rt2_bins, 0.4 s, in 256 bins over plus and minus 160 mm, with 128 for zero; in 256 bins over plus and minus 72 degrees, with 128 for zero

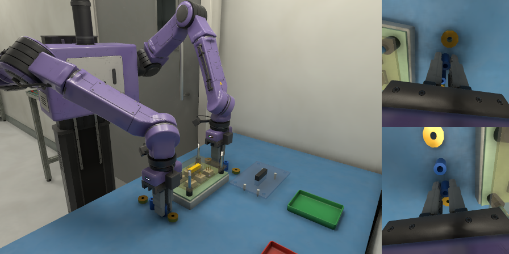R 583 -47 23, 0 0 -100, -15 99 0, 17. L 493 253 22, 0 0 -100, -16 99 0, 17. Base. Camera 1050 -369 457, -70 62 -35, 66 75 1

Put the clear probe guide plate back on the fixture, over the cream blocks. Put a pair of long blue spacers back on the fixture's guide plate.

0 128 128 141 128 128 128 225 128 128 141 128 128 128 225 128 128 128
